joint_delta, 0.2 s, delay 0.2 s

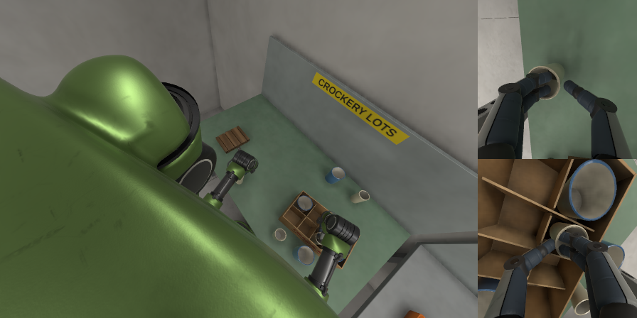R joints -12 -14 115 2 -75 157, 388 -184 99, -14 -25 -96, -83 -49 25, 2, tips 0 -10 145, 12 9 147, -12 8 147. L joints 10 -22 119 5 -69 152, 340 288 87, -18 19 -97, 95 -23 -22, 19, tips 0 19 145, 12 -17 147, -12 -17 147. Torso joints 793. Base. Camera 77 47 921, 33 34 -88, 72 -70 0

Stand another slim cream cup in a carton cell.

R499498486500517499498t500521490i500481490m500482491 L500500500500500500501t500500500i500500500m500500500 B500500500
